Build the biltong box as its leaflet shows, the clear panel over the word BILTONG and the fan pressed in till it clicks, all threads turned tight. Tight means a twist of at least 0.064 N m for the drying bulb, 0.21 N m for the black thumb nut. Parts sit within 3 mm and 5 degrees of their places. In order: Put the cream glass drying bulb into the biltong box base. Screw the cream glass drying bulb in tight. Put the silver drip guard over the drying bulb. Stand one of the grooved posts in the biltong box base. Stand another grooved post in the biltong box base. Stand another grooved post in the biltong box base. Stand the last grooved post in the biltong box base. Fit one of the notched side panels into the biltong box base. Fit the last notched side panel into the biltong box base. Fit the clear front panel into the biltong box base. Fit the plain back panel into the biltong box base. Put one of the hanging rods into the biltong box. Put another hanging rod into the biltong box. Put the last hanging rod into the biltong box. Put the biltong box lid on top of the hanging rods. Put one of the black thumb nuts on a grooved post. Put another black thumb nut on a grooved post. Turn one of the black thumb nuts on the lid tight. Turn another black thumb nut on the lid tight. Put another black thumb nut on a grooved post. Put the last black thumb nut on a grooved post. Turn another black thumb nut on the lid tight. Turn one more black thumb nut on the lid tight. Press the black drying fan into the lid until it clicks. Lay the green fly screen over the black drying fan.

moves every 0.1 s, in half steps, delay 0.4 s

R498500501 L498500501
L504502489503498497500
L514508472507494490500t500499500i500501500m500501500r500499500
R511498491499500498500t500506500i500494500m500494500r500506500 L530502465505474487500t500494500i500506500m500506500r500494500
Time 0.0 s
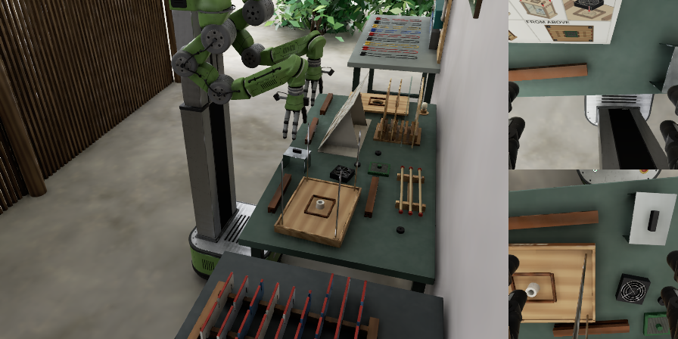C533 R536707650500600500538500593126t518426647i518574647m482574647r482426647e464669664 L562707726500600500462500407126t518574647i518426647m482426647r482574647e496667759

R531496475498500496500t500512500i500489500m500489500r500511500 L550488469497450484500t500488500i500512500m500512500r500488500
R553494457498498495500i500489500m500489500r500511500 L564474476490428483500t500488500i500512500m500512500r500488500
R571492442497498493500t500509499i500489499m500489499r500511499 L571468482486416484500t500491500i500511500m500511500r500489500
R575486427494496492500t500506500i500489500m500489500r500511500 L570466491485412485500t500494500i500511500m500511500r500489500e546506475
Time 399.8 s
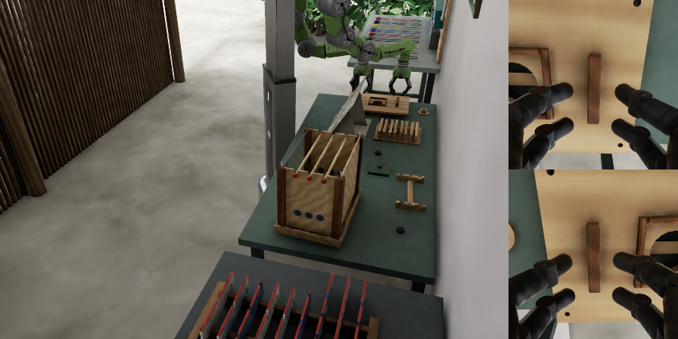C533 R693749825500600500405500531035t518474646i518526647m482526647r482474647e627674786 L643750841499600500405499531037t518526647i518474647m482474647r482526647e568690857

R498520499 L498520499
R498506499 L498506499
hold
hold
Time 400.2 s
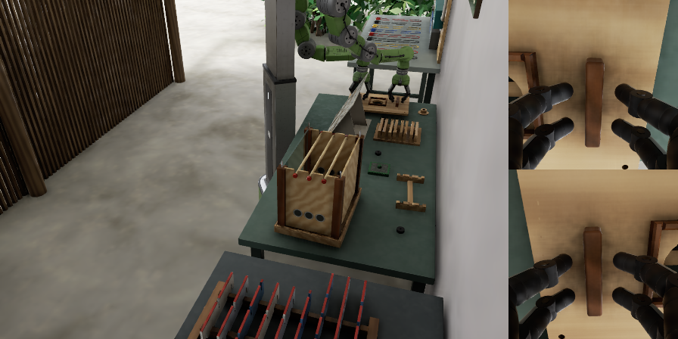C533 R693759825499600500405499531035t518474646i518526647m482526647r482474647e629675787 L643759841499600500405499531037t518526647i518474647m482474647r482526647e568692857

Rt500502500i500497500m500497500r500503500 Lt500496500i500503500m500504500r500496500
Rt500505500i500495500m500495500r500505500 Lt500493500i500505500m500506500r500494500
Ri500495500m500495500 Li500505500
Rt500504500i500495500m500495500r500505500 Lt500493500i500505500m500506500r500494500
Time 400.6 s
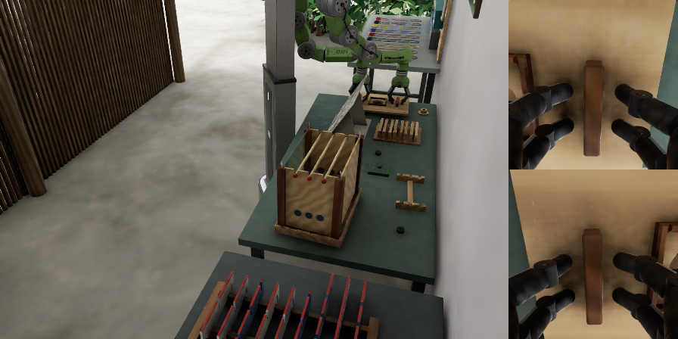C533 R693761825500600500405500531035t518474646i518526647m482526647r482474647e630675787 L643761841500600500405500531037t518526647i518474647m482474647r482526647e568692857

Rt500504500i500495500m500495500r500505500 Lt500493500i500506500m500506500r500494500
Rt500504500i500495500m500495500r500505500 Lt500493500m500506500r500494500
Rt500504500i500495500m500495500r500505500 Lt500493500i500506500m500506500r500494500
Rt500504500i500495500m500495500r500505500 Lt500498500i500506500m500506500r500494500
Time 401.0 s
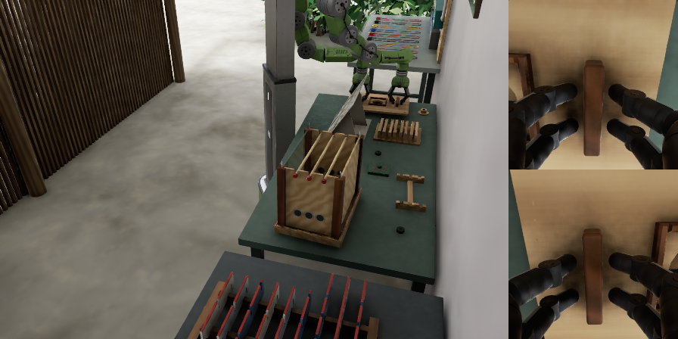C533 R693761825500600500405500531028t518478646i518522647m482522647r482478647e630675787 L643761841500600500405500531027t518521647i518478647m482478647r482521647e568692857

Rt500504500i500495500m500495500r500505500 Lt500499499i500506500m500501500r500494500
Rt500504500i500495500m500494500r500505500 Lt500491496i500509496m500510496r500491496
Rt500505498i500492497m500491497r500508497 Lt500478489i500526486m500527485r500473485
Rt500517492i500474487m500474487r500526487 Lt500468481i500540473m500541472r500460472
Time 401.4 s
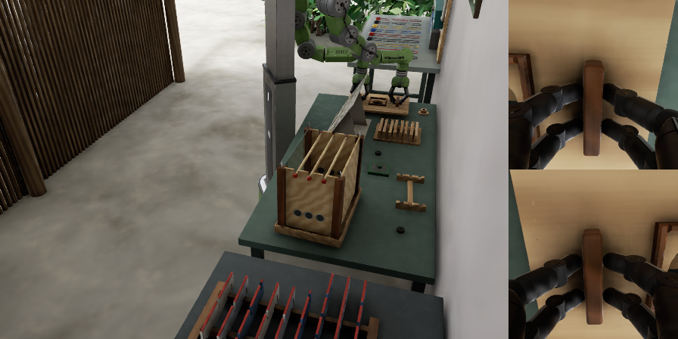C533 R693761825500600500405500531017t518483646i518516647m482516647r482484647e630675787 L643761841500600500405500531014t518514648i518484647m482484647r482515647e568692857

Rt500527484i500460473m500460473r500540474 Lt500466479i500543469m500545468r500457468
Rt500530481i500457469m500456468r500543469 Lr500458469
R499494498m500457469 L500494500m500544469r500458470
R498476499 L498476499
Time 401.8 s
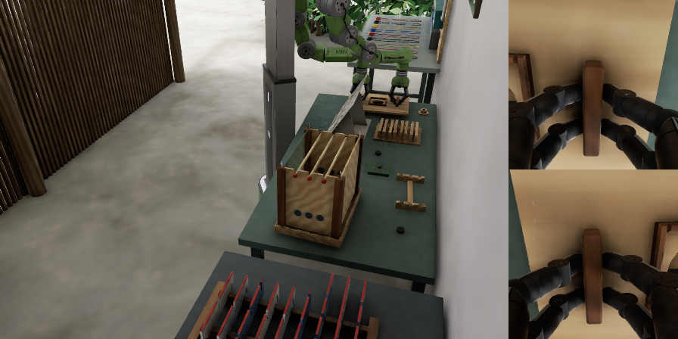C533 R693761825500600500405500531013t518485647i518514647m482514648r482486647e630675787 L643761841500600500405500531011t518512647i518486647m482486647r482513647e568692857

R498458499t500529483 L499458498
R498448499 L499448498
R496452499 L498452499500498500500
R498468499 L500470500
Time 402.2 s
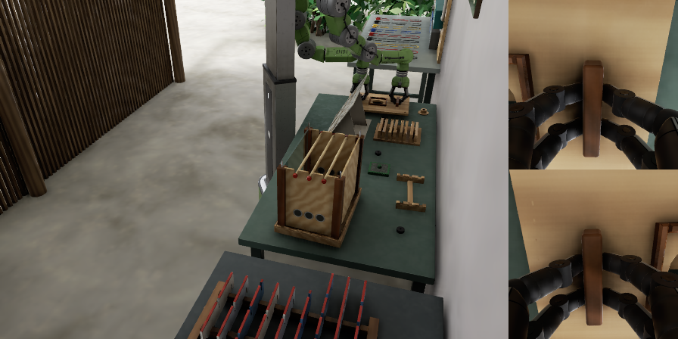C533 R693761825500600500405500531009t518488645i518513646m482512646r482487646e629675787 L643761841500600500405500532009t518511646i518486646m482486646r482511646e568692857

hold
L500496500
hold
B499500500
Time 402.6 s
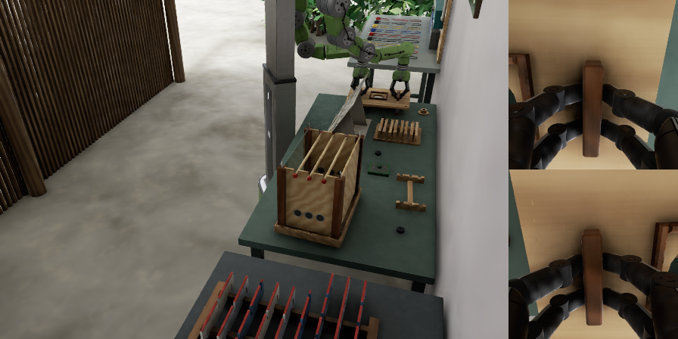C533 R693751825500600500405500531009t518487645i518512646m482513646r482488646e627675786 L643752841500600500405500531009t518511646i518486646m482486646r482511646e567691857

R496496499 B493504500
B482511500
B468518500
B457524501
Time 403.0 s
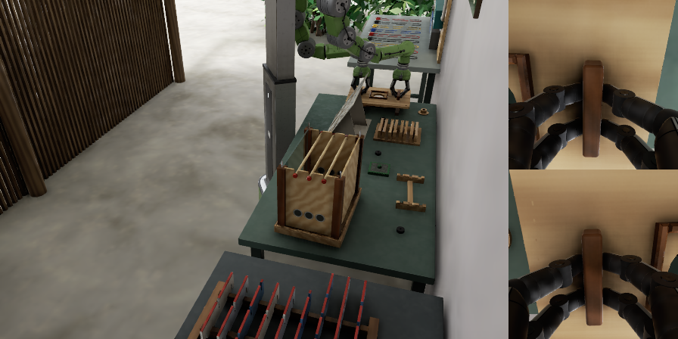C533 R693751825500600500405500531009t518487645i518512646m482513646r482488646e628675786 L643751841500600500405500531009t518511646i518486646m482486646r482511646e567691857

L489492503 B449529501
R491492502499500498500 B446531501
B447530500
R502500499 L504500499 B453527500
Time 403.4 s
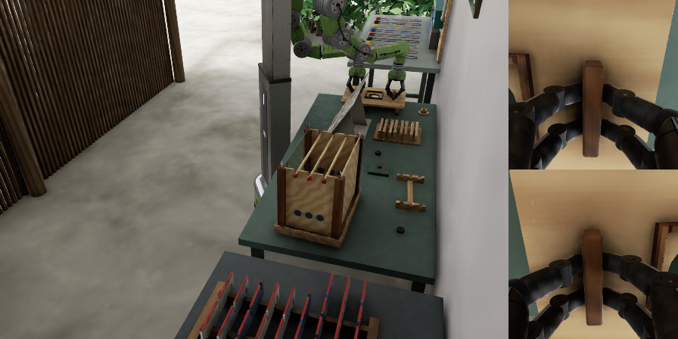C533 R684752828499600501405499531009t518487645i518512646m482513646r482487646e620675788 L634752844499600500405499531009t518511646i518486646m482486646r482511646e560691860

B462522500
B474515501
B487507501
hold
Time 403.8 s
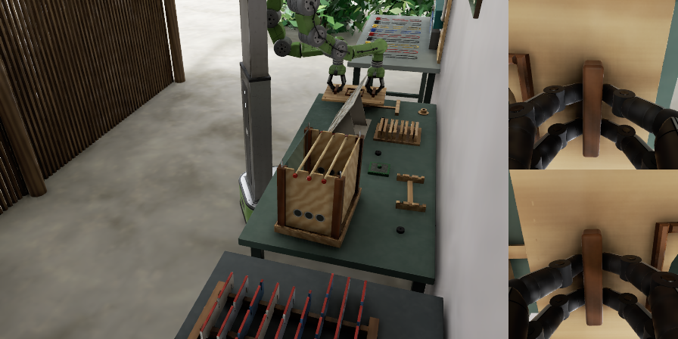C533 R659750837501600500405501531009t518487645i518512646m482513646r482487646e597675796 L608751853500600500405500531009t518511646i518486646m482486646r482511646e537691867

hold
hold
hold
hold
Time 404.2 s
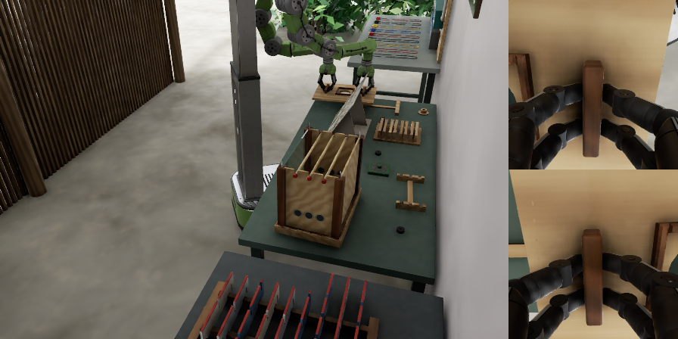C533 R648750841501600500405501531009t518487645i518512646m482513646r482487646e584675801 L598751857500600500405500531009t518511646i518486646m482486646r482511646e524691872

R494470498 L496472501
R502446494500502500500 L502448499500502500500
R514428488500506500500 L516430495500504500500
R524424476500508500500 L528424490500508500500
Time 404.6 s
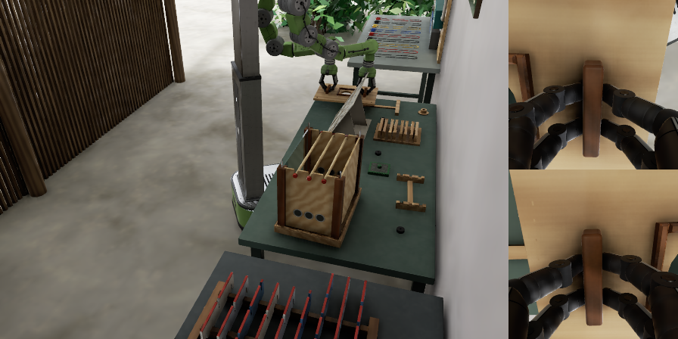C533 R650751840500600500405500531009t518487645i518512646m482513646r482487646e584675801 L600751856499600500405499531009t518511646i518486646m482486646r482511646e524691871

R533424466500512500500 L541422488500512500500
R540428458500516500500 L550426486502516501500
R543430455500518500500 L555430483500516500500
R544432453499518502500 L557430484500518500500
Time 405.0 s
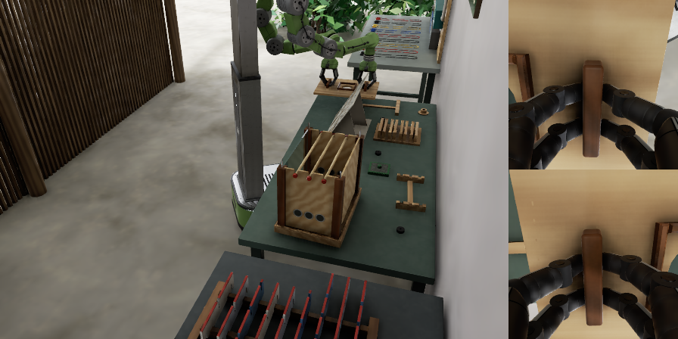C533 R651740839500600500406500533009t518487645i518512646m482513646r482488646e584674800 L601741856500600500406500533009t518511646i518486646m482486646r482511646e526689871

R542434452498518501500 L557432484499518502500
R543430455498520499500 L560432483500518500500
R541432454500518500500e523478494 L560432483500516500500e567442485
R541430454500518500500e523492492 L562430483501518498500e565430486
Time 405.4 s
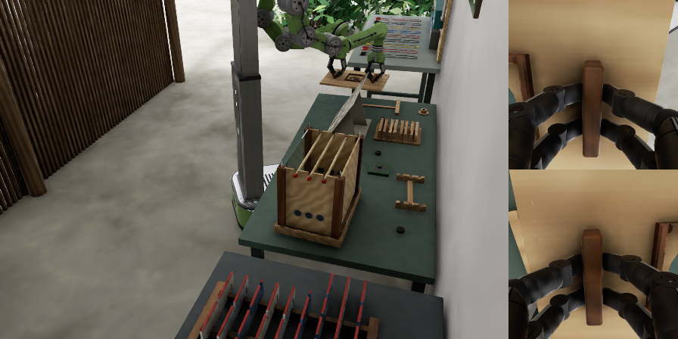C533 R660726830500600501410500544009t518488645i518512646m482513646r482488646e588669798 L612726853500600500410500543009t518511646i518486646m482486646r482511646e537684869

R539434455500518500500e526496491 L559430485500518500500e563428486
R541434456499518502500 L559432485500518500500
R540432458499518502500e533468495 L560430483501516498500e565430484
R541430456498518499500 L562430481499516498500e565428484
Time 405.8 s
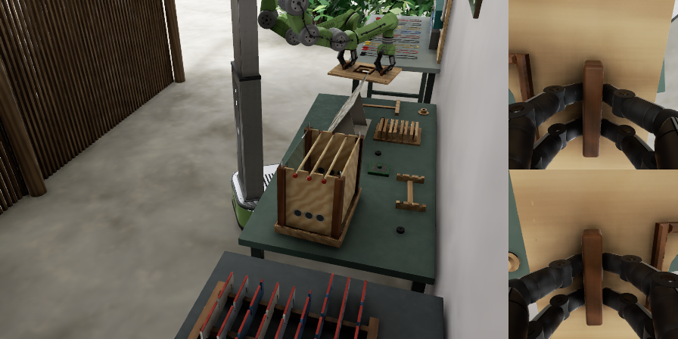C533 R669713820500600500417500555009t518488645i518512646m482512646r482487646e595663795 L625713849499600500416499555009t518511646i518486646m482486646r482511646e551675865

R536432457500518500500 L560432483499518498500
R536430457500518500500 L560430483499518498500
R534432456500520500500 L560432481501518498500
R535432461498518499500 L560432483500516500500
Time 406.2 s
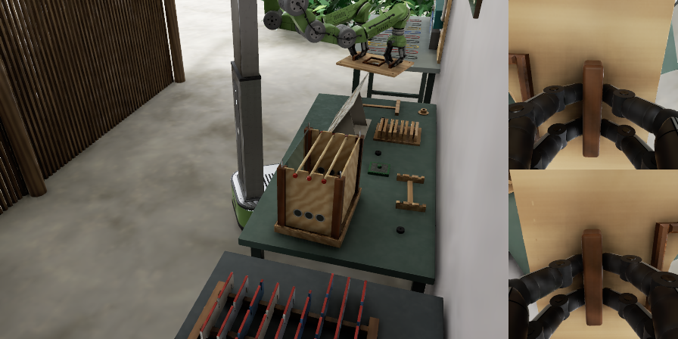C533 R678700811500600500425500566009t518487645i518512646m482512646r482487646e604658792 L638700846499600501424499565009t518511646i518486646m482486646r482511646e564660862

R529442467498514499500 L550442486500514500500
R520454475498512499500 L537454488499510498500
R507474485 L516474495499506498500t500468480i500543469
hold
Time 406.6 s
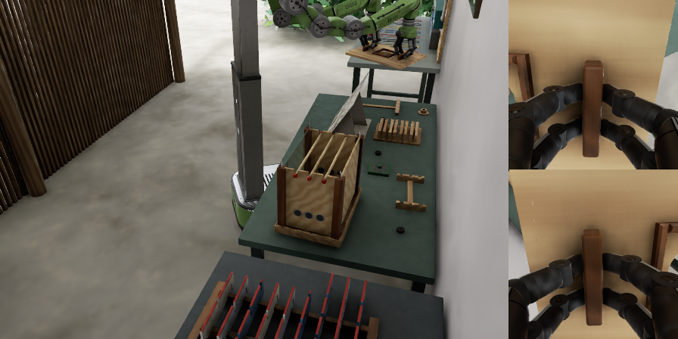C533 R686687802499600501434499575009t518487645i518512646m482513646r482488646e612647789 L651686842499600501434499575009t518511646i518486646m482486646r482511646e577647859

R493494502 L495496503
L495496503
hold
hold
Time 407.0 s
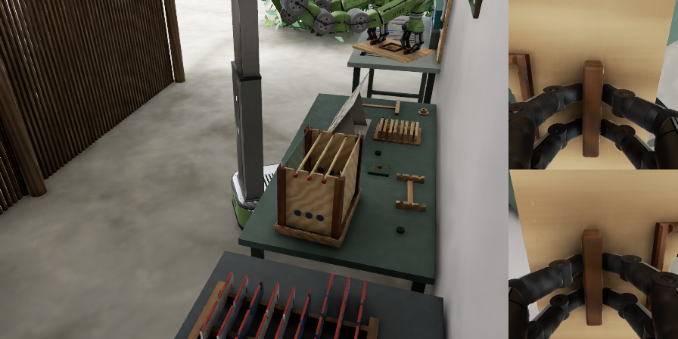C533 R691680798499600500439499579009t518488645i518512646m482513646r482488646e617638787 L658679839499600500439499579009t518511646i518486646m482486646r482511646e586637857

hold
R494496500
R491496501
hold
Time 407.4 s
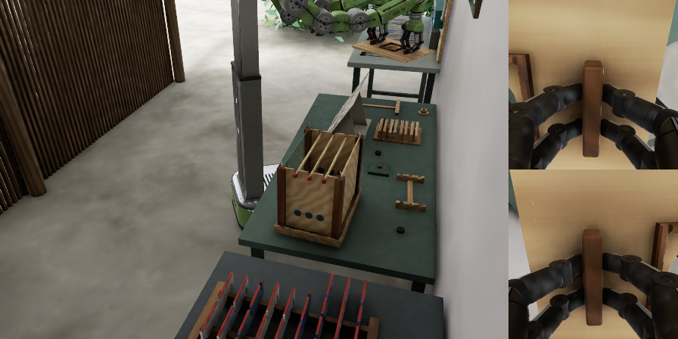C533 R690679798499600500439500579009t518487645i518512646m482513646r482488646e617638787 L658679840499600500439499579009t518511646i518486646m482486646r482511646e586637857

hold
hold
hold
B500498498
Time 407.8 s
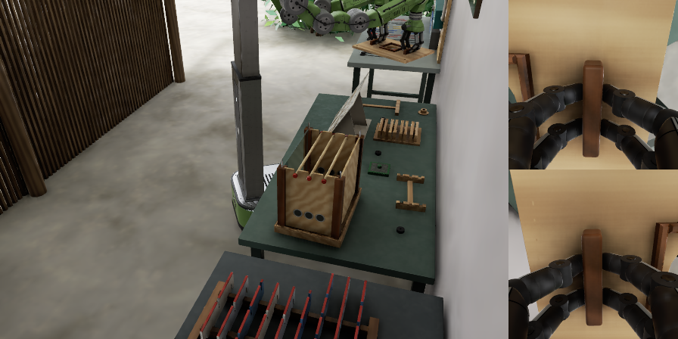C533 R690680798499600500439500579009t518487645i518512646m482512646r482487646e617639787 L658679839499600500439499579009t518511646i518486646m482486646r482511646e586637857

B500495492
B500489482
B499483472
R494496492 B498477463
B497471454
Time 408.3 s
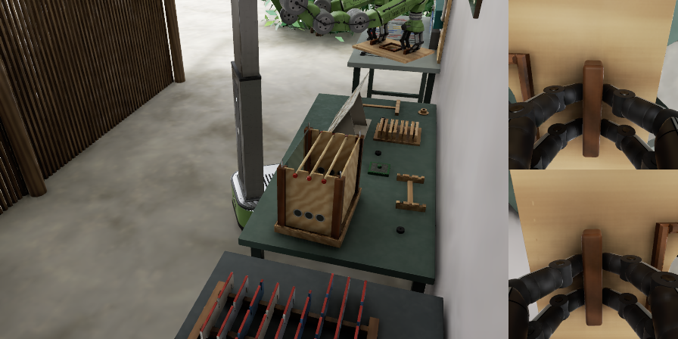C533 R690680797499600500440500580009t518487645i518512646m482512646r482487646e617639786 L658679839499600500439499580009t518511646i518486646m482486646r482511646e586637856

B497466445
B496462438
B495458432
B494455427
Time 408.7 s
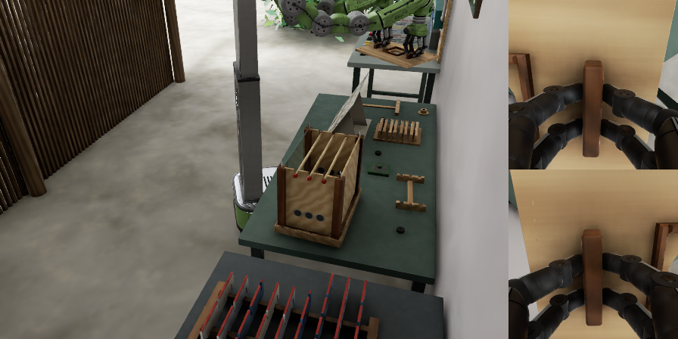C533 R688679775499600499447500585009t518487645i518512646m482512646r482487646e615639773 L660679820499600500447500584009t518511646i518487646m482486646r482511646e589637845

B494452421
B494450418
B494448415
B493448414
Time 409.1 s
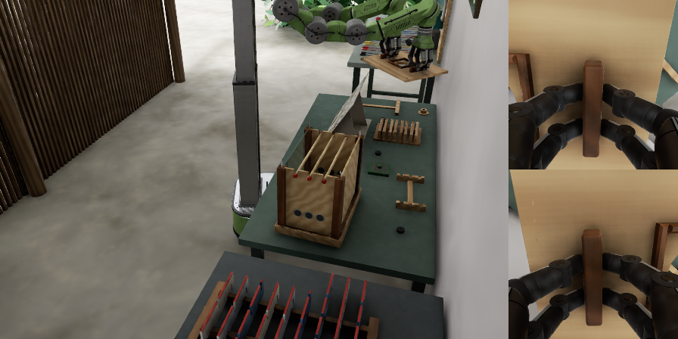C533 R678679727499600500463500593009t518487645i518512646m482512646r482487646e606639741 L659679776499600500463499593009t518511646i518486646m482486646r482511646e593637816

B493448414
R493494506500500498500 B493448415
B494449417
B494451421
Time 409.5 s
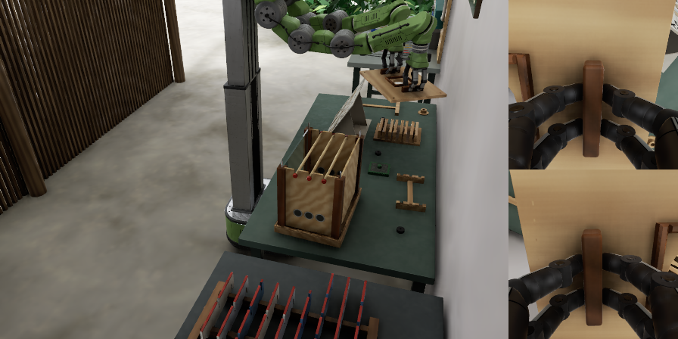C533 R653679669499600500486500599009t518487645i518512646m482512646r482487646e586639701 L645679721499600501486499599009t518511646i518486646m482486646r482511646e591637777

B494454425
B495457430
B496462438
B497466445
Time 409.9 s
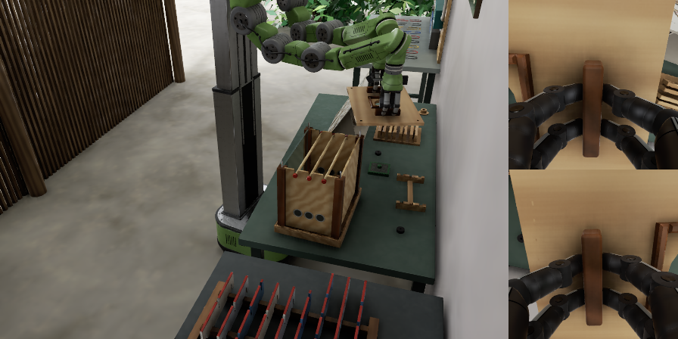C533 R618680624500600501507499600009t518487645i518512646m482512646r482487646e555639665 L621679676499600501507499600009t518511646i518486646m482486646r482511646e578637738

B497472453
B498477461
B498482471
B499487480
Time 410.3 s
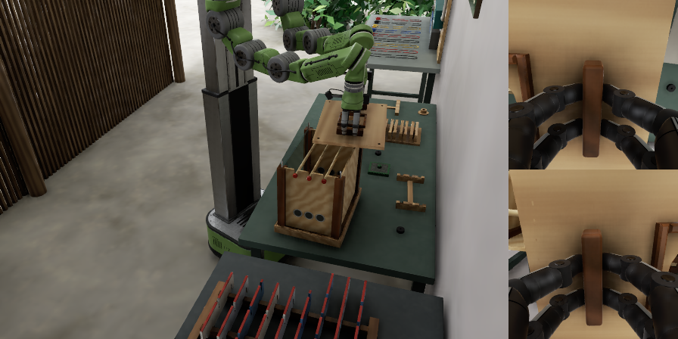C533 R577680589500600501527499596009t518487645i518512646m482512646r482487646e524639641 L591679639500600501527499596009t518511646i518486646m482486646r482511646e561637708

Lt500468481i500543468 B500494490
hold
L504496507500500500500
Rt501528484m500457469
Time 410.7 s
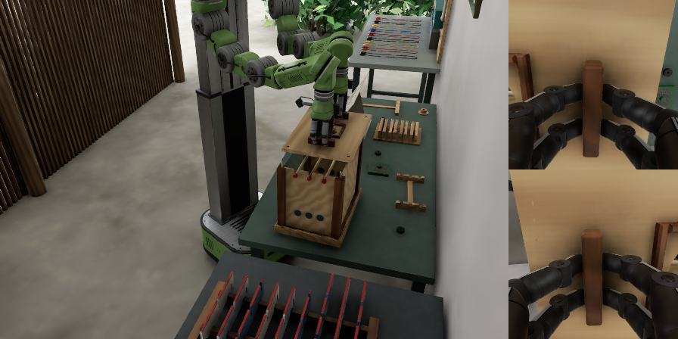C533 R549679572500600501539499592009t518487645i518512646m482512646r482487646e504639631 L569679621500600501538499592009t518511646i518486646m482486646r482511646e549637693

hold
hold
R490510504 L491510503
R489524505 L490524504
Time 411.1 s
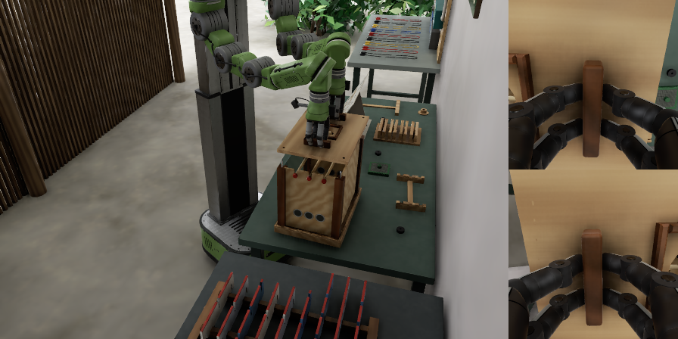C533 R547679571500600500540500592009t518487645i518512646m482512646r482487646e501639630 L568679619500600501540499592009t518511646i518486646m482486646r482511646e547637691

R489532505 L489532505
R491526505499500499500 L491526505499498499500
R493516507 L494516506
L497504506
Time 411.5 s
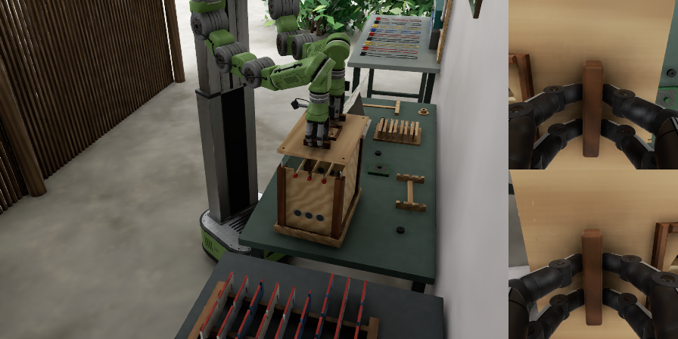C533 R547681571500600500539500592009t519487645i518512646m482512646r482487646e501640630 L567681619500600501540499592009t518511646i518486646m482486646r482511646e547638691

hold
hold
hold
hold
